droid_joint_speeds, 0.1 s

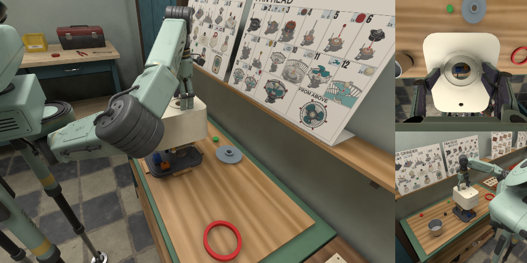R joints 62 114 -60 104 -57 111 57, 619 -14 299, 0 -1 -100, -3 -100 1, 88. Torso joints 619. Base. Camera 365 -591 615, 40 71 -58, 88 -47 3

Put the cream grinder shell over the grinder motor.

[-0.01, -0.32, -0.14, 0.37, -0.22, -0.16, 0.15, 0.35, -0.003, 0.000, 0.000, 0.00]
